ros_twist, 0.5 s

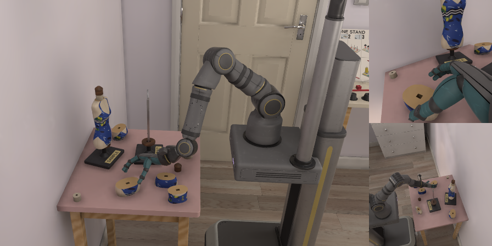R 536 218 801, 58 54 -62, 68 -73 0, 76, tips 13 -6 104, 20 82 105, 5 84 105. Base. Camera 343 1286 1627, 1 -87 -50, -100 -3 3

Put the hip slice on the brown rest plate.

twist: {linear: {x: 0.019, y: 0.018, z: -0.056}, angular: {x: 0.00, y: 0.00, z: 0.00}}
gripper: {position: 0.073}
thumb: {thumb_x: 0.000, thumb_y: 0.000, thumb_z: 0.000}
index: {index_x: 0.000, index_y: 0.001, index_z: 0.002}
middle: {middle_x: 0.000, middle_y: -0.002, middle_z: 0.000}
cmd_vel: {linear: {x: 0.000, y: 0.000}, angular: {z: 0.000}}
